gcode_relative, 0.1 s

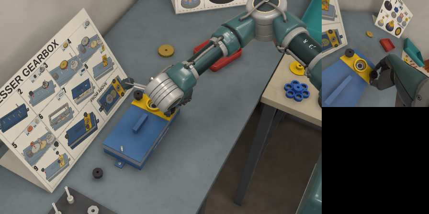R 513 -167 77, 0 0 -100, 18 -98 0, 12, tips 15 28 125, 15 67 126, 6 43 74, -10 40 66, -21 39 59. Base. Camera 171 486 1043, 30 -53 -79, -87 -50 0

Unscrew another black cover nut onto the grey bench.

G91 G1 X0.5 Y0.1 Z0.2 A0.1 B-0.2 C10.0 S0.0
M100 (thumb) 0.3 5.1 -1.5
M100 (index) 1.0 -4.8 -1.5
M100 (middle) 0.0 -0.4 -1.1
M100 (ring) 0.0 0.0 -1.0
M100 (little) 0.5 0.0 -1.1
